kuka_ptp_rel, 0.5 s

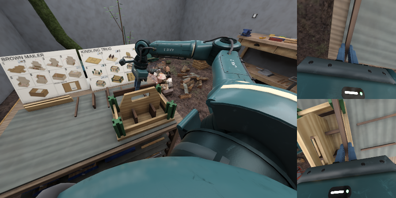R joints 106 67 -105 102 -76 78 -37, 463 -307 159, 8 22 -97, 94 -34 0, 11. L joints 83 54 -87 71 -93 75 -2, 579 386 83, 19 -6 -98, -33 -94 0, 11. Torso joints 417. Base. Head -43 43. Camera 90 -56 490, 54 -49 -68, -68 -74 0

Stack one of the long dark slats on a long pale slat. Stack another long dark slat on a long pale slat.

R: PTP_REL {A1 -1.74, A2 -0.45, A3 -0.65, A4 0.21, A5 -1.59, A6 -1.56, A7 0.23}
R: GRIP(0.0)
L: PTP_REL {A1 0.01, A2 -0.07, A3 -0.01, A4 -0.08, A5 -0.01, A6 0.02, A7 0.00}
L: GRIP(0.0)
